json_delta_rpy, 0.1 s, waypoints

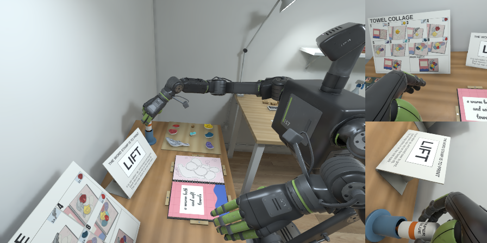R 682 -252 977, 42 -32 -85, 59 80 -1, 23, tips 15 27 124, 24 65 126, 6 64 125, -10 43 56, -22 42 51. L 449 298 1059, 11 -46 -88, -97 -25 1, 96, tips 15 12 123, 21 -106 124, 4 -106 125, -13 -107 122, -28 -104 102. Base. Camera 623 543 1454, -12 -85 -52, -99 12 3

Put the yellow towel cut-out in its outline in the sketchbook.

{"right": {"position": {"x": -10.8, "y": 12.9, "z": 32.1}, "rotation": {"roll": 0.2, "pitch": -0.5, "yaw": -0.6}, "grip": 0.09, "thumb": {"thumb_x": 2.0, "thumb_y": 19.9, "thumb_z": -5.9}, "index": {"index_x": -1.9, "index_y": -11.6, "index_z": -3.5}, "middle": {"middle_x": -0.3, "middle_y": -7.5, "middle_z": -2.9}, "ring": {"ring_x": -0.4, "ring_y": -1.3, "ring_z": 0.4}, "little": {"little_x": 0.3, "little_y": 0.0, "little_z": 0.0}}, "left": {"position": {"x": -0.2, "y": 0.6, "z": 0.1}, "rotation": {"roll": -0.5, "pitch": 0.0, "yaw": 0.1}, "index": {"index_x": 0.0, "index_y": 0.1, "index_z": 0.0}, "middle": {"middle_x": 0.0, "middle_y": 0.1, "middle_z": 0.0}}, "base": {"forward": -0.2, "left": 0.3, "turn_left": 0.0}}
